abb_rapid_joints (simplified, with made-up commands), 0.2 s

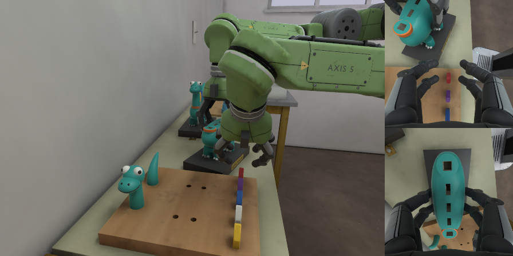R joints -37 30 39 24 142 116 5, 526 143 71, -2 -1 -100, -99 11 1, 53, tips 18 -35 147, 18 34 146, -18 34 146, -18 -35 146. L joints 33 -32 83 43 82 -131 34, 431 261 68, 14 -56 -82, -97 -24 0, 40, tips 19 28 147, 18 -28 146, -18 -28 146, -18 29 146. Torso joints 767. Base. Camera 317 756 299, 41 -85 -33, -90 -44 1
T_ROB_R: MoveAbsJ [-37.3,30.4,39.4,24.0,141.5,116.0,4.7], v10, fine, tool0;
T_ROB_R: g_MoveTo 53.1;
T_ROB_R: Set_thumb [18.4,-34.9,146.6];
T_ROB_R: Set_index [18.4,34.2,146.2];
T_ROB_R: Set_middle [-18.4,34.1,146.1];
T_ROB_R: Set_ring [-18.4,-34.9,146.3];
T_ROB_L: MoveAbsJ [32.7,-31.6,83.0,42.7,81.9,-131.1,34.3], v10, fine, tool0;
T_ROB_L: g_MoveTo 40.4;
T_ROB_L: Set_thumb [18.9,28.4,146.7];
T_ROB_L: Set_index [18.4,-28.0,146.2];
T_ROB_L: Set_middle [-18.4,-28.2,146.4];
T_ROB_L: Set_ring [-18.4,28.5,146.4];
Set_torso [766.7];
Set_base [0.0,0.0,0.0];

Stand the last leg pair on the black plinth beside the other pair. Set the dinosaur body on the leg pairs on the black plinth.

T_ROB_R: MoveAbsJ [-37.4,30.3,39.2,24.1,141.6,115.9,4.9], v10, fine, tool0;
T_ROB_R: g_MoveTo 38.1;
T_ROB_R: Set_thumb [18.4,-14.9,142.1];
T_ROB_R: Set_index [18.4,4.7,137.4];
T_ROB_R: Set_middle [-18.4,4.7,137.4];
T_ROB_R: Set_ring [-18.4,-4.3,136.7];
T_ROB_L: MoveAbsJ [32.7,-31.6,83.0,42.7,81.8,-131.1,34.3], v10, fine, tool0;
T_ROB_L: g_MoveTo 40.5;
T_ROB_L: Set_index [18.4,-27.7,146.4];
T_ROB_L: Set_middle [-18.4,-28.3,146.1];
T_ROB_L: Set_ring [-18.4,27.9,145.8];
